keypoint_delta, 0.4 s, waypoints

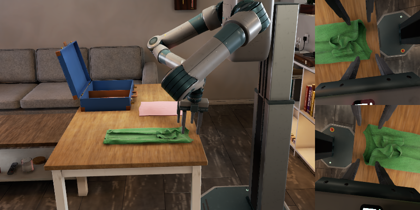R 126 642 1662, -8 99 -14, -100 -9 -2, 58. L 140 642 1523, -8 99 14, 100 8 2, 58. Base. Camera 701, -1 32 95, 100 2 0

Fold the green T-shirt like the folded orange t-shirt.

R499543499501499500501499499 L501543499498501500498499502 B500500500
